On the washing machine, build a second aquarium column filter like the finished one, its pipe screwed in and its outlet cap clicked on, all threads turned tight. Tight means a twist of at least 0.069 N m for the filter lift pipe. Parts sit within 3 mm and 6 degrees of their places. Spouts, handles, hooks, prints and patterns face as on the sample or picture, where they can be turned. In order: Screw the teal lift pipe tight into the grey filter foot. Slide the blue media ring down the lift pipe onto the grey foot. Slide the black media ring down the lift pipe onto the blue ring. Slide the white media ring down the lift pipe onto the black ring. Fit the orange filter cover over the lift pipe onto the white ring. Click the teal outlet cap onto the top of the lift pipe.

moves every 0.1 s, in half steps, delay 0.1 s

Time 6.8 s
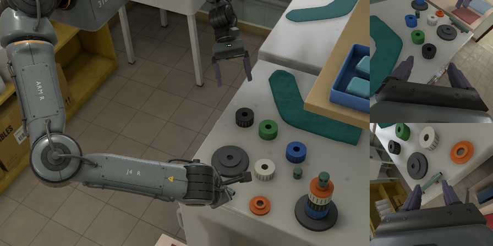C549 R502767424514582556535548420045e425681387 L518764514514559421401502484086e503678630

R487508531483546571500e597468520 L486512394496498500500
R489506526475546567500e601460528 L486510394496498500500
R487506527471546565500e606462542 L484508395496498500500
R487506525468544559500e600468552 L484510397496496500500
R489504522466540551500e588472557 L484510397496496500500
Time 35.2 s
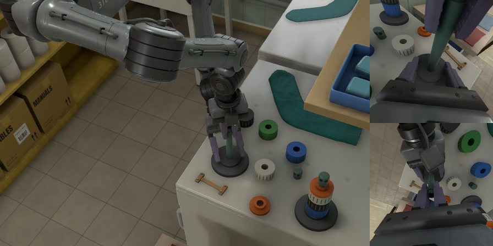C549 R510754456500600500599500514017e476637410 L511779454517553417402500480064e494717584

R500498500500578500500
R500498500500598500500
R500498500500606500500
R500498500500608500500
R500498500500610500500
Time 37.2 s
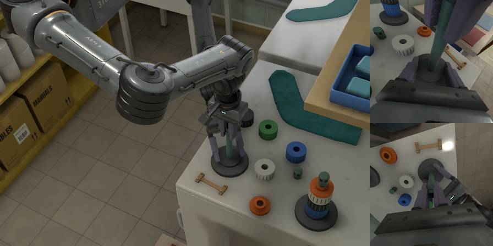C549 R510754456500600500422500562017e469655403 L510779454517553417402500480064e494717583

R500498500500610500500e500494498
R502498500500606500500
R502498502500584500500e500500500
R500498500500558500500e504486500
R500498500500530500500
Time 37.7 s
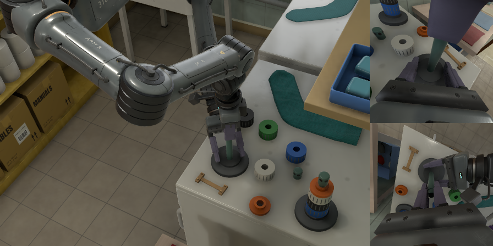C549 R510754456500600500498500600017e469656403 L510779454516553416402500481064e494717584

R498498500500512500500
hold
hold
R500498500500504500529 L502502500500496500518
hold
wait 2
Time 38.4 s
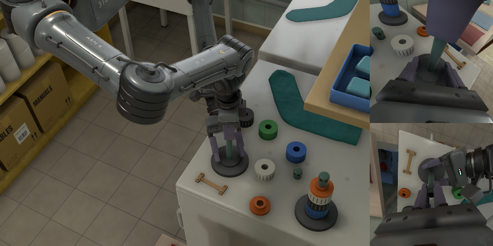C549 R510754456500600500507500600017e469655403 L511779454516553416402500481067e494717584

hold
hold
hold
hold
hold
L500502500502500500500
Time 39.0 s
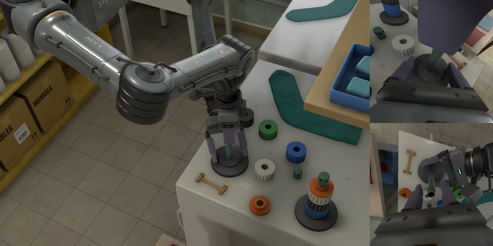C549 R510754456500600500508500600046e469655403 L511779454517552417402500480082e494717583

hold
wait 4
R500502500
hold
R498502502
hold
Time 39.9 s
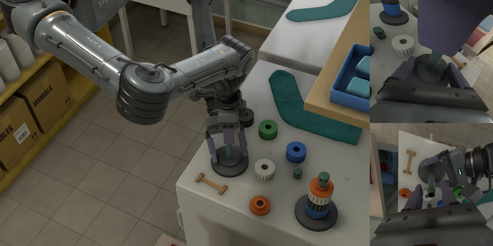C549 R510754456500600500508500600046e469656403 L511779453517553417402500480082e494717583

hold
R500486498500480496500 L497494516502498502500
R498470496500458492500 L497486534506496502500
R489466486498434488500 L512470554512490504500
R479468473495414486500e468456459 L533458567516486507500
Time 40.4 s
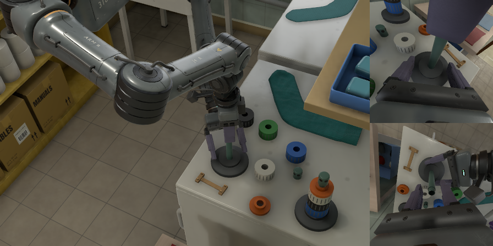C549 R510751456503600500492500600046e468653401 L510778457518555418402500479082e494716587

R469476463493406484500e454456450 L562458556516484507500
R460486456491404484500e442464446 L588464537516484507500
R454496448487404484500e432474445 L603468516516486507500
R452502446483406483500e424482447 L606474506516486505500
R450506446481408483500e416486447 L604484494516486505500
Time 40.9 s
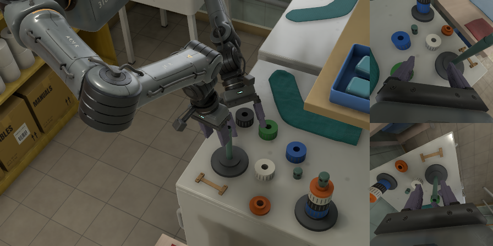C549 R500746445517598502419513558046e454643388 L529768470524568431406497465082e502710595

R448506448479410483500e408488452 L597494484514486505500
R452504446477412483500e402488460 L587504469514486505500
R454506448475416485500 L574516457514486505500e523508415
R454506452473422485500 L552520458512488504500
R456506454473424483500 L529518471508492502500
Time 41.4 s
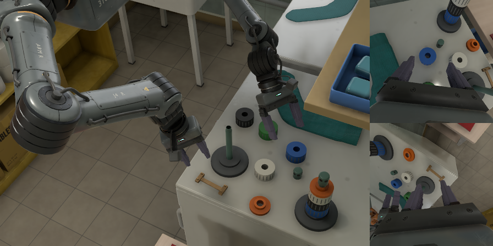C549 R487747431531595503408531475046e429640376 L554767464529578444412498452082e512709578

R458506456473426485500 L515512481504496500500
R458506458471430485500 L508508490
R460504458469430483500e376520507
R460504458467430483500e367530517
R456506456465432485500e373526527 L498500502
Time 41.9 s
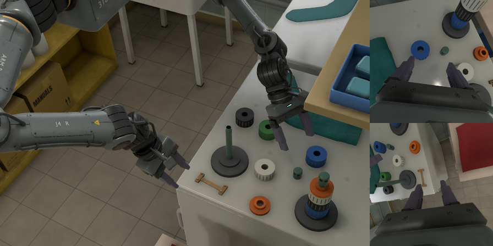C549 R475748418543590504452527417046e397643373 L559770458530580449414500449082e514710569

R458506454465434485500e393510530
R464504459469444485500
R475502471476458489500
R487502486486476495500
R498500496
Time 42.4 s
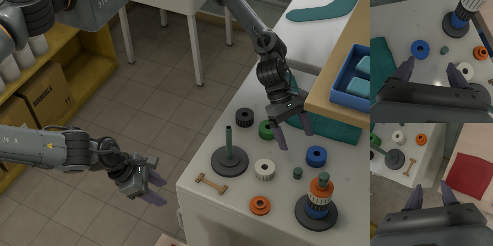C549 R465750407552585505505502400046e372645380 L559770459530580449414500449082e514710570

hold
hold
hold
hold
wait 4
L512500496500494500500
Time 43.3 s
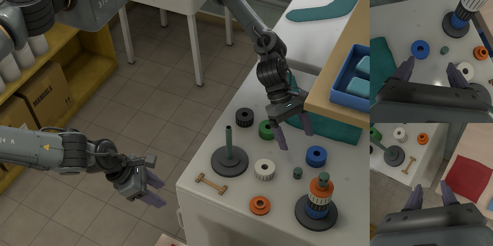C549 R465750407553585505509500400046e371645381 L559770459531580449414500449082e514710570

L526500491500488500500
L545500482500478500500
L559498478500472500500
L551498482500476498500
L534498489498484498500
